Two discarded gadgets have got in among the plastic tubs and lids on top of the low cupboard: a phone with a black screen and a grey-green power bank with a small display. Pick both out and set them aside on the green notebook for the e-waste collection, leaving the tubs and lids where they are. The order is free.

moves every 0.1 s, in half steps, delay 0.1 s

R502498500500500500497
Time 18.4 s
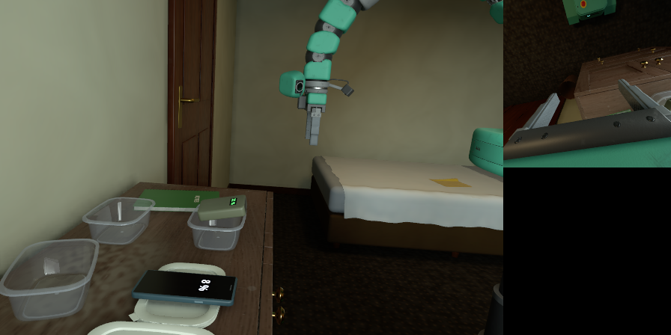C513 R543533499500600500493500400110e582420491

R492500487501500504500
R477506464504498513491
R461512438507498521500
R451518420506498527494
R444522409508496529500
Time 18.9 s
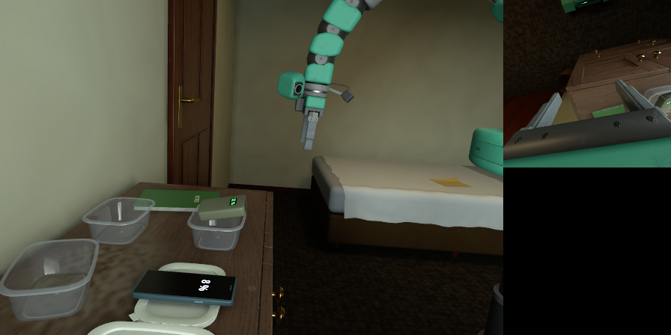C513 R537535490489599503494502400095e581421484

R441520407510496532495
R439518406509496534500
R441520407507496533500
R457514431504496525500
R481504467502498514500
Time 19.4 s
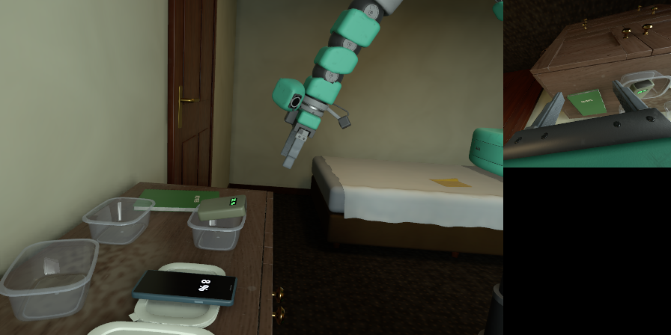C513 R522542465463592509496509400090e578428457

Re503508480
R498496498500500502500
R498496500
hold
R502496500e503502492
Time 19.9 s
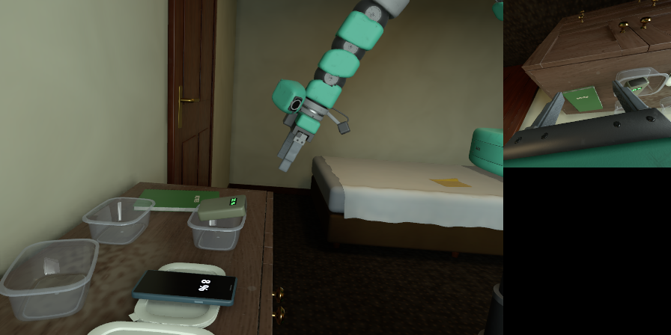C513 R520542463459591510496509400090e578430450

Re504504486
hold
Re502506488
R502498502
R487502480501500506496
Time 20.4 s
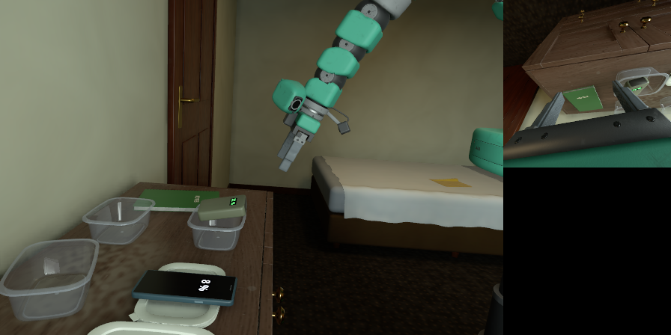C513 R520542463459591510496509400090e579431448

R464510442505498519500
R446516411510496528500
R441518403510496532500e492552416
R441518405509496534500
R446516413510496532500
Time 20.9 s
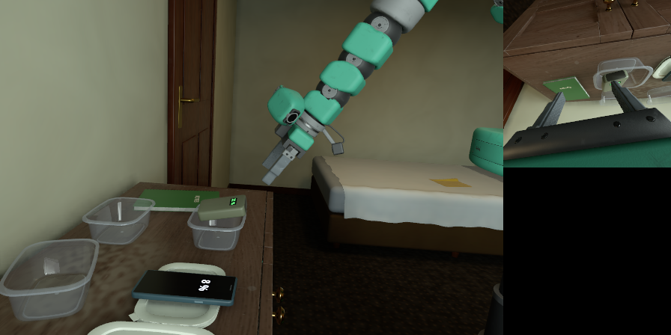C513 R509546445442580513496514401086e579439433

R454510427506496525500
R470508445505498519500
R481502467502498512500
R492498483
hold
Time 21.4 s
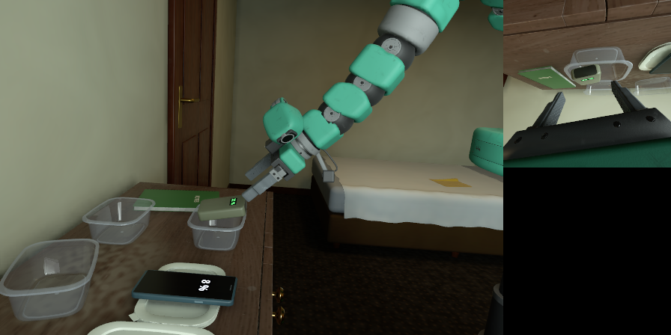C513 R500549430429569515496517402086e578450419

R500498498500500502500
hold
hold
R486508502
R467520505498500502500
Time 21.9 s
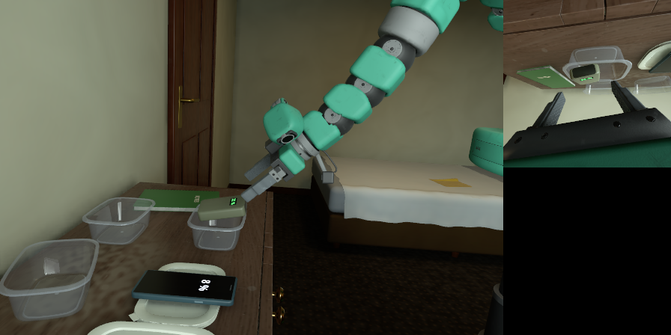C513 R500549430429568515496517402086e578451419

R454534508496500501500
R452536509496500501500
R457532506
R469528506
R479518503498498502500
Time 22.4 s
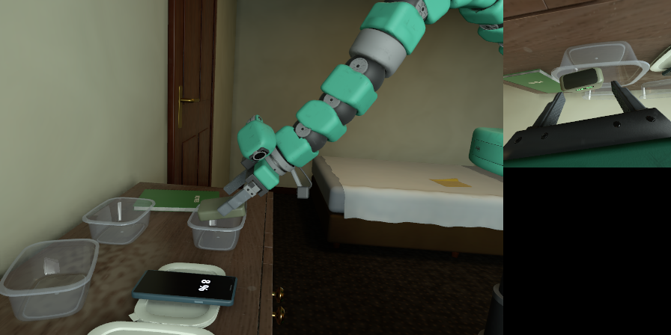C513 R489558432429568515494515401086e568460426

R488512502
R494508501
hold
hold
R502496498500500500460
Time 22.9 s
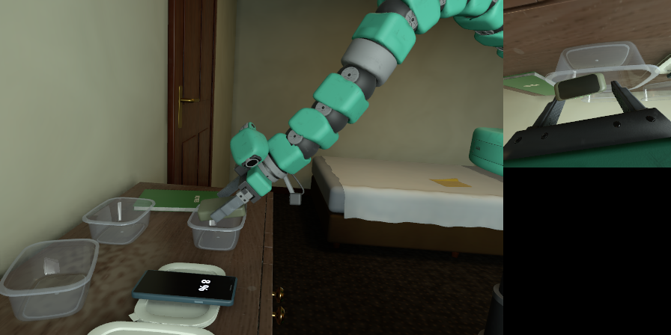C513 R486561433428568514495515401086e565464428

R502496498500500500460
R502498500500500500460
R502498500500500500460
R500494500500500500490
R500484500500500500490
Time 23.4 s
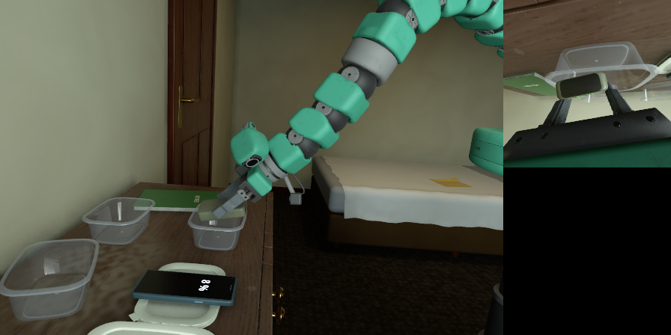C513 R486561433428568514495514401062e565464428

R500468500500500500490
R499452504
R497446508
R495452507
R495464505
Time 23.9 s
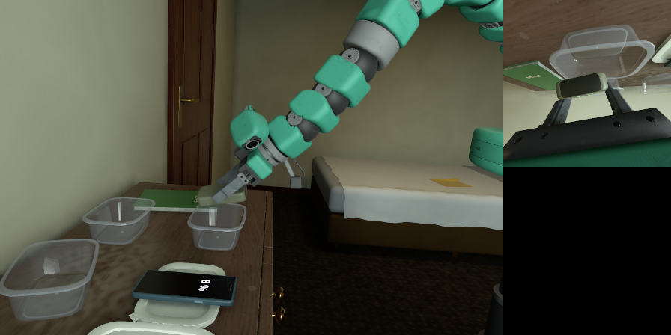C513 R485552434429569513495514401062e566457429

R497482504
R500492502
hold
hold
hold
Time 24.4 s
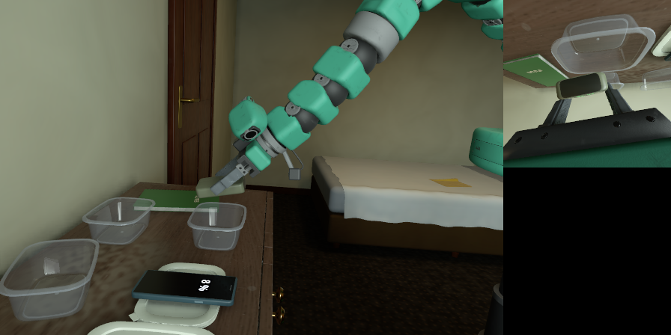C513 R485549434428569514495515401062e566454430

hold
R502494502
hold
R502494500
hold
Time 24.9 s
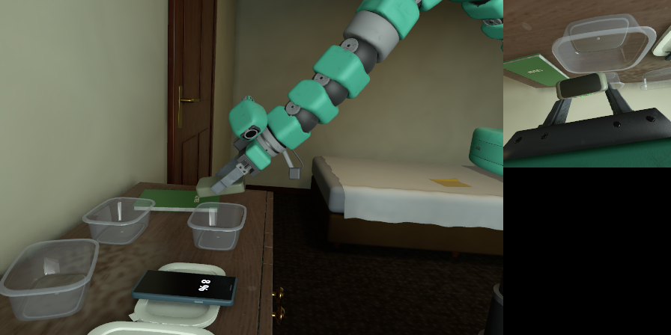C513 R485549435428569514495514401062e567453430

hold
R484492516499498504500
R465492533497496506500
R446498551493494507500
R435506559493494509500
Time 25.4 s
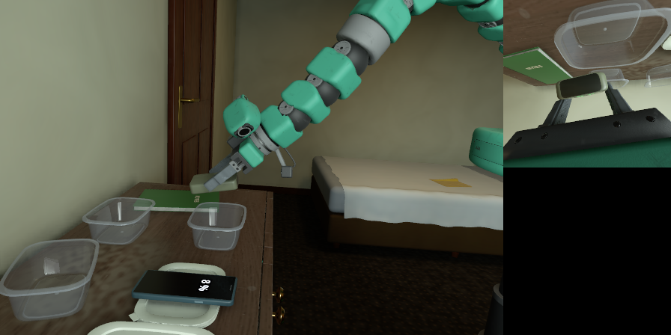C513 R479548439427567512496513401062e565455434

R430514565493492509500
R428518562492492511500
R430524563492492511500
R427524560490490513500
R429528560490490513500
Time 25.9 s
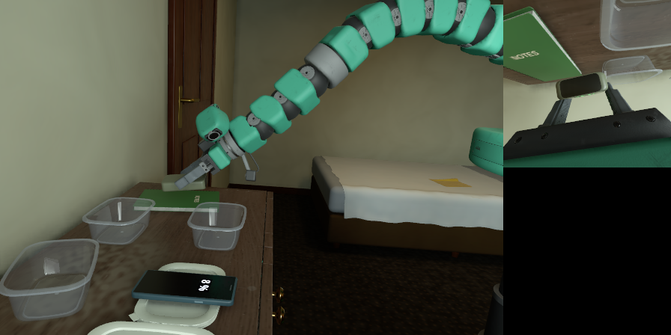C513 R460555456422562504501507400062e556468455

R431526561490492513500
R438528554492492511500
R449536547492492511500
R471536530495494509500
R490530515
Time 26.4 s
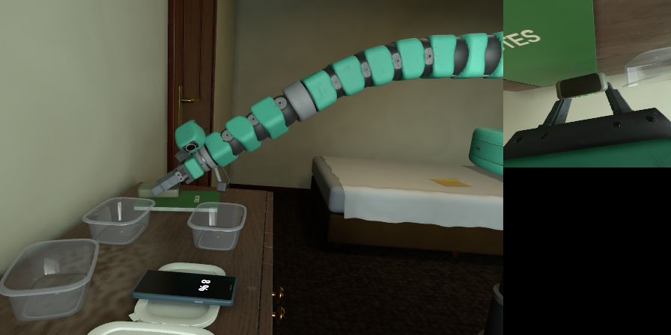C513 R444564470417556494507501400062e550492475

R499522504
R504520499
R502510498
hold
hold
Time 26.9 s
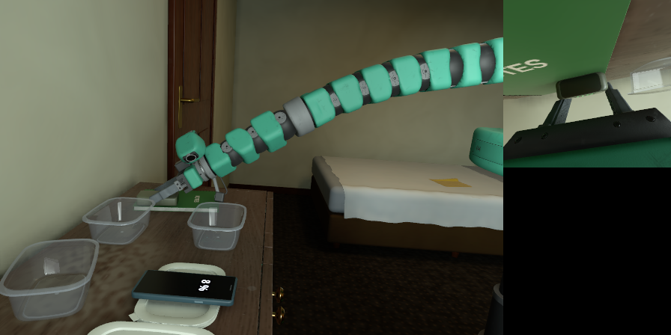C513 R443569471416553493508499400062e551503478

R502504500502500498512
hold
hold
hold
R502490500
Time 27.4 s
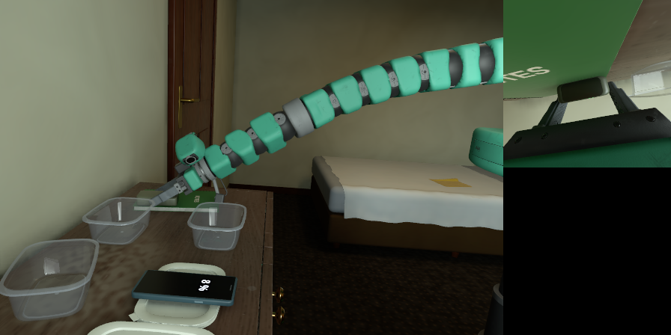C513 R443570471416554493508499400074e551503478

R506470501
R514450498
R525444483
R532454462500502498506
R540464435500504498500
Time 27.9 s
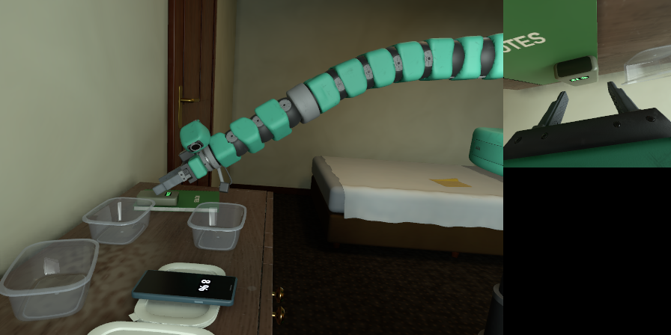C513 R446562470416553494507500400074e552494478

R549476414500504498509
R552484406501504496500e518452418
R550484406501506496504
R550488404
R551488402500504498503
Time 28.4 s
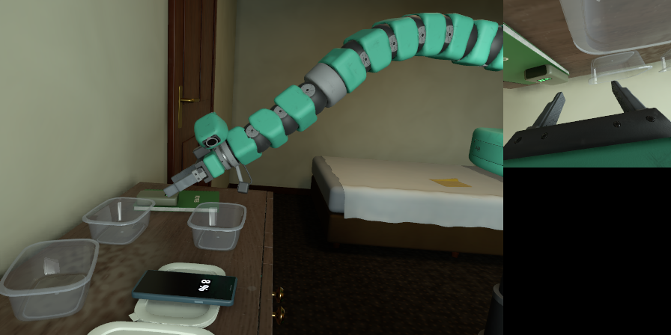C513 R459555446416554496504500400087e558479460

R550488404500506498500
R551490402500506498504
R551494402503506496500
R551492402503506496500
R551496400500506498500
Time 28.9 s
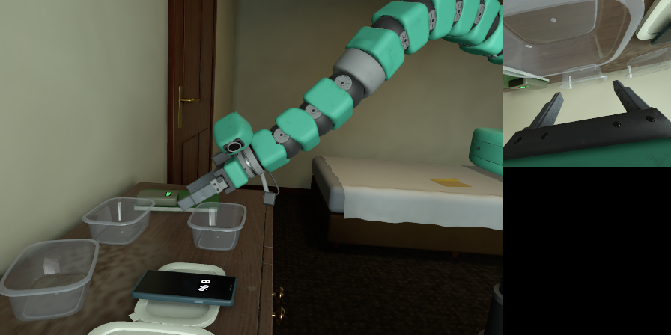C513 R472553420417555499500500400094e565471434

R555502403500506498500
R553504401500506498500
R551506400502506498500
R553512403502506498500
R552520405501506496500
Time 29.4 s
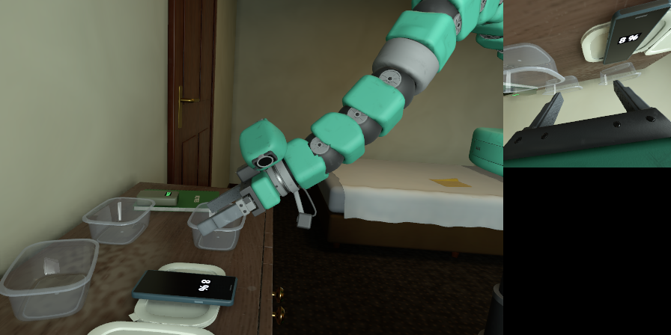C513 R485554395417556503496500400094e573468408

R549522410500506498500
R544526419
R535522440500502498500
R522512463
R509502481500502500500
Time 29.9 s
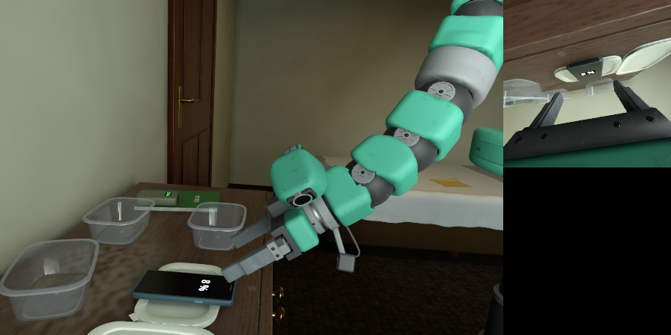C513 R497561375419558506492500400094e581473390

hold
hold
hold
R480506501
R457516504
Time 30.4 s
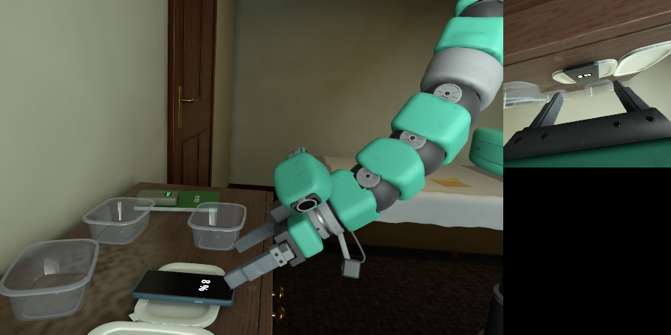C513 R497562373419558507492500400094e582474387

R443526506500498500500
R441530506
R447528504
R460528500
R474522500
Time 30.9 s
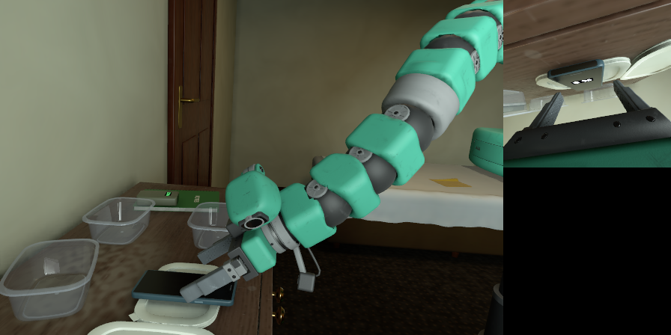C513 R482569375419559507492501400094e573485391

R482514499
R494510499
R500504498
hold
R500496498500498502460
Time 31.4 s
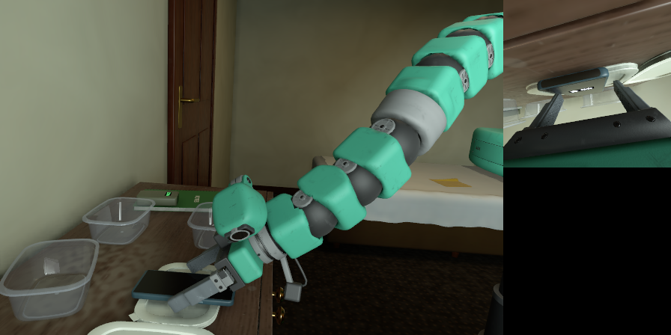C513 R479572375419558507492500400094e571492392

R500496500500498500460
R502498500500500500460
R502498500500500500460
R502498500500500500490
R502498500500500500490
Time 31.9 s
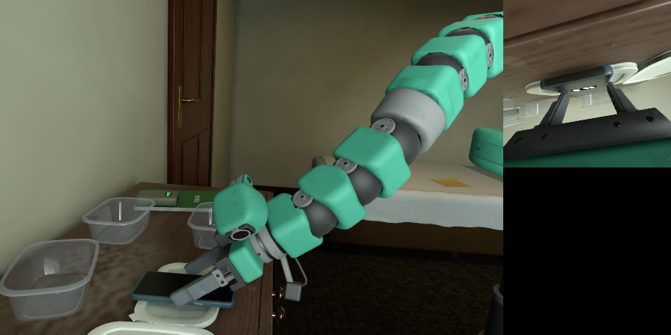C513 R478572375419558506493500400070e570491392

R502496500500500500490
R502484500
R500470502
R499454506
R501446510
R499450510
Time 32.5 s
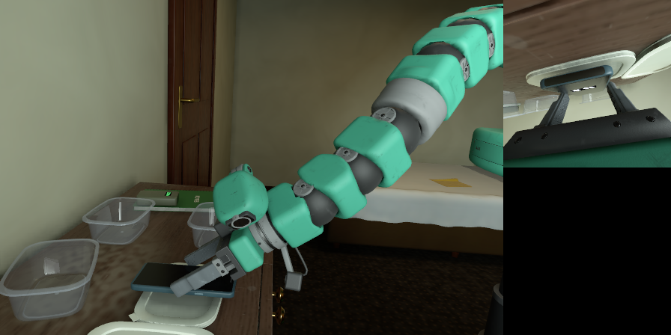C513 R478567375419558505493500400070e570486393

R497464508
R499484504
R502492502
hold
hold
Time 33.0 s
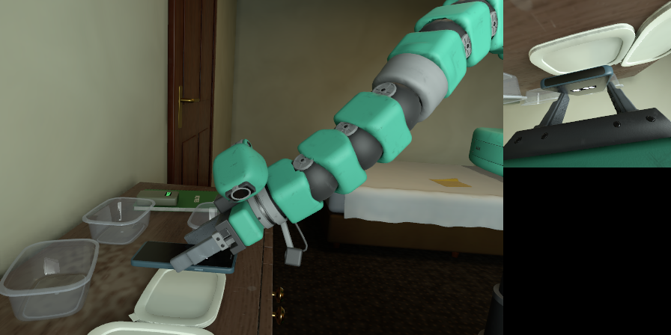C513 R478560377419558506493500400070e570479394

R499486524
R495476552
R490470581500498500500
R484468597500496500500
R486474609500496500500
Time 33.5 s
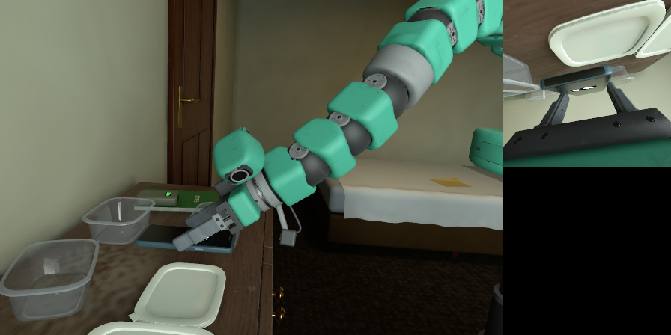C513 R476556389418557505495500400070e568474401

R484478611500496500500e487476593
R484482611e488486593
R485486617500496498500
R485492615
R488498611498496500500
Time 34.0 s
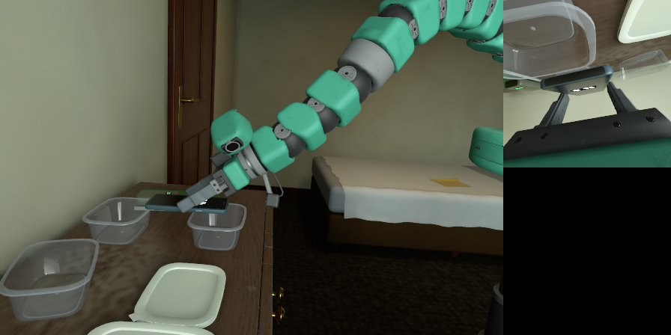C513 R472552418418558502498501400070e564468424

R488500611498496500500
R488500613500494500500
R486502611500494500500
R486502609
R486502607498496502500
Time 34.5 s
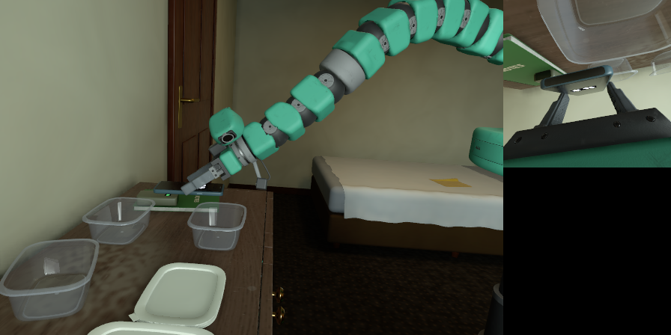C513 R467554447419558499502500400070e563471451

R486504609500494502500
R486504609500494500500
R486506607498494500500
R486512609
R485512603499494504500
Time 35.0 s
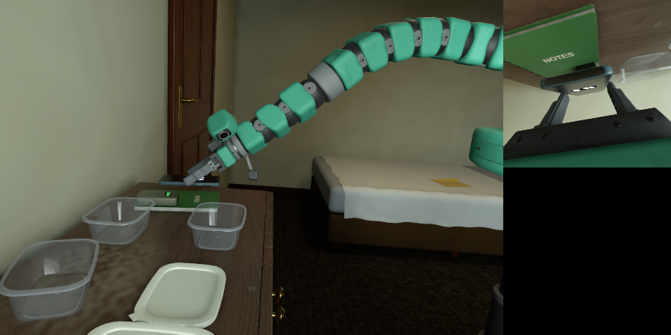C513 R463557475419559496505500400070e563478480

R490526583
R493536560500496502500
R500544528
R500536512
R502528502
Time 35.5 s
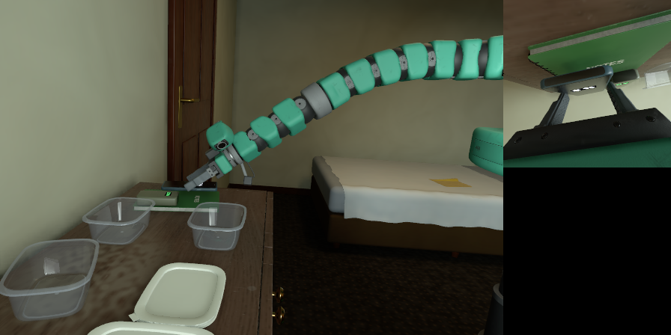C513 R460566491419558493508500400070e564492498

R502522500
R502508500
R502500498
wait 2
R500500498500500500513
hold
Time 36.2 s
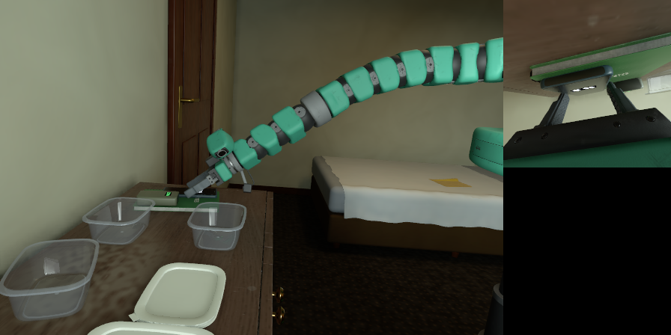C513 R460570491418558494508500400070e564497499

hold
hold
R508484501500500500503
R518460503
R536436505502500500518
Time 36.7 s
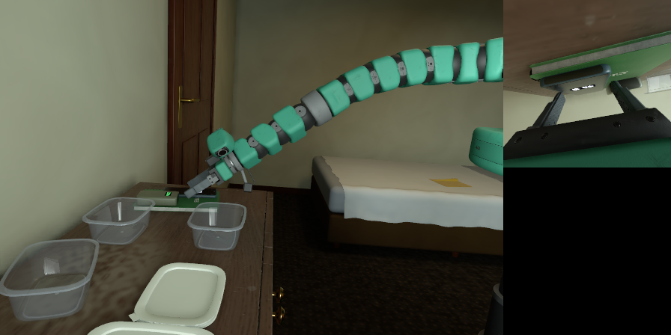C513 R461568491418558493508499400086e564496499

R554426506
R558438504
R536468503
R510492501
hold
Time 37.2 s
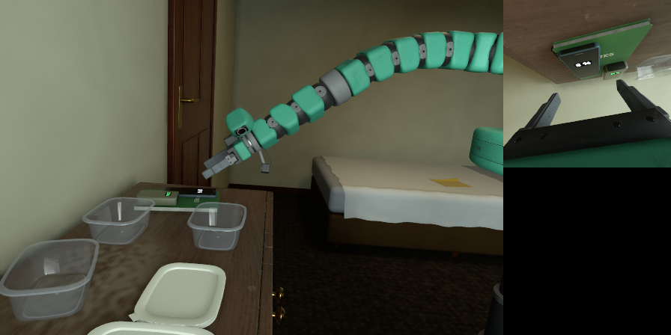C513 R472555492418557494508501400104e575482500

R502496500
hold
hold
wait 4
R502496500500500500506e500500498
R503494505502502500500e501496496
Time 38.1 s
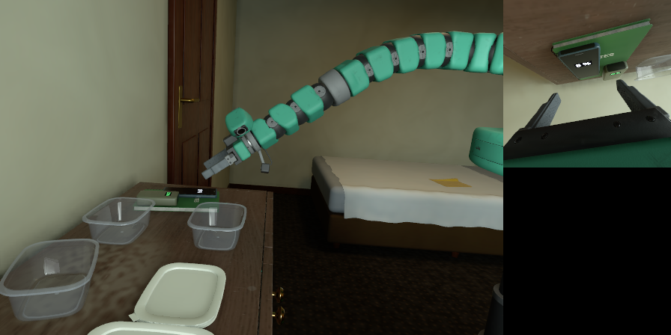C513 R471555492418557494508500400104e575482500

R509486505e508490499
R518478501498500500500e487446466
R520478499e484440459
R524476485e485436453
R530468476e493432449
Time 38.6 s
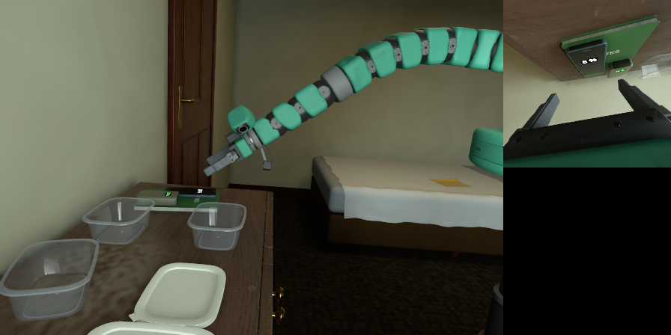C513 R473553495418557497505502400110e575479499

R536470475e497436451
R533474483e500446458
R525478496
R520476501e497464465
R520474499e495462463
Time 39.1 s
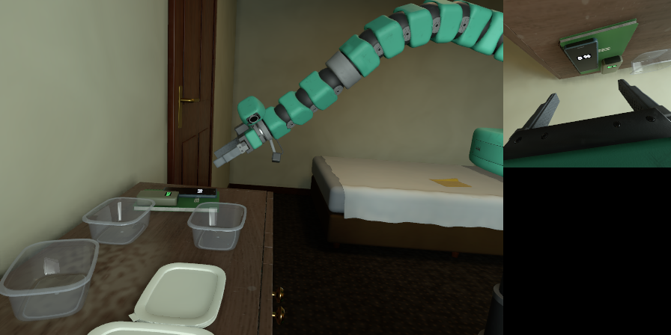C513 R479547493418557493508500400110e576467490

R510480497
hold
R500496498
hold
hold
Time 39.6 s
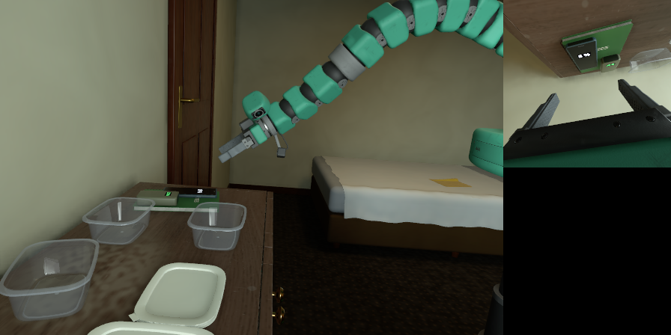C513 R481544493418557493508500400110e575462485

R500496500
R500496498
hold
hold
hold
hold
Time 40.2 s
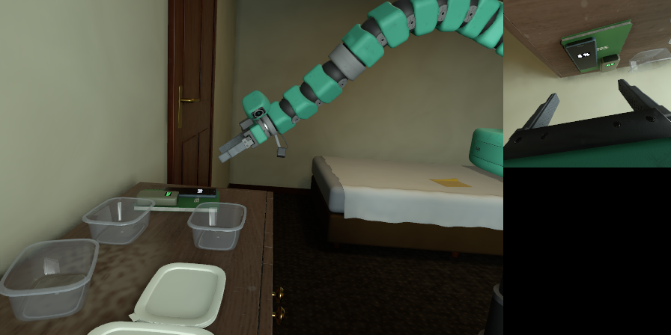C513 R481544493418558493508500400110e575462485

hold
hold
hold
hold
hold
